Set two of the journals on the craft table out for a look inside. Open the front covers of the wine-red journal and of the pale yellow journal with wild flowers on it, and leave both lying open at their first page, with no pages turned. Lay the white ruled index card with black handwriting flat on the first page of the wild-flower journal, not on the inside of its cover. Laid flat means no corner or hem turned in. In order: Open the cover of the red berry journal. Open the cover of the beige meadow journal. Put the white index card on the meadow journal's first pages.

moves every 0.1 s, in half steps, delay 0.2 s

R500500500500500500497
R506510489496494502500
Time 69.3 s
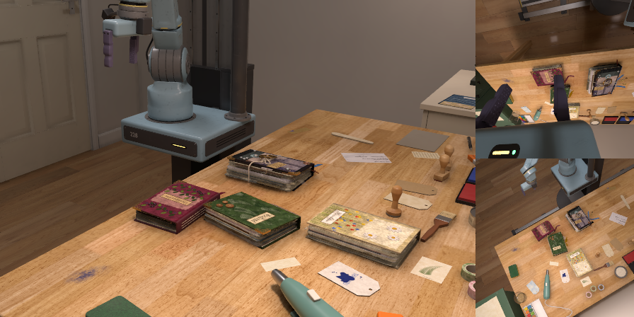C521 R440550548492600498548505588072e447473626

R517524473492482504496
R527538457488474505500
R530544450486470507496
R530544450484468507500
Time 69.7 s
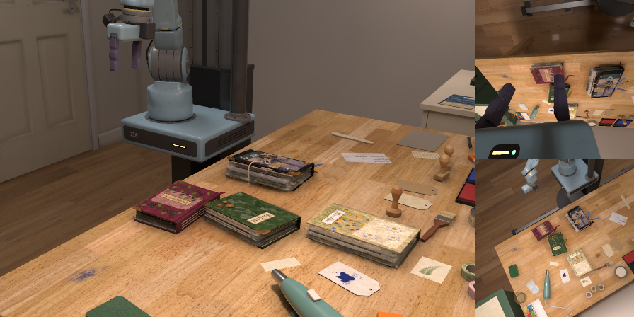C521 R443555543490599492537511592066e447474623

R530544450484468507497
R530542450484468507500
R532544448485468506496
R532544448485470506500
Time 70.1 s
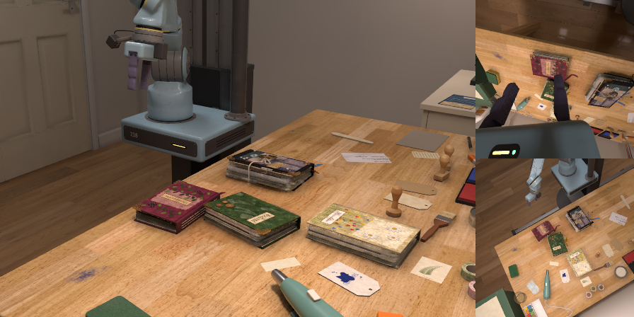C521 R450565531489597478513523596059e449477615

R530544447484470507497
R532544448484468507500
R533542450484468507497
R530542450484468507500
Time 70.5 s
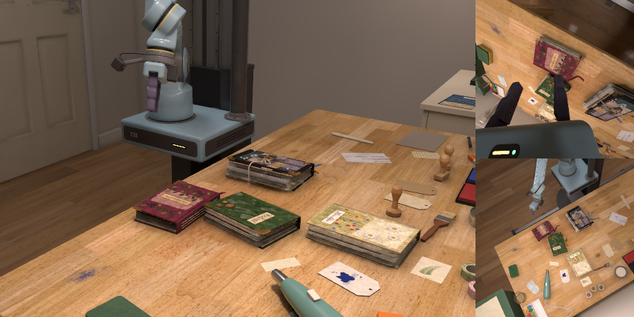C521 R457574520491593465489534593053e450482606

R533544450484468507495
R533544450485468506500
R535544448485468506500
R532542448482470506500
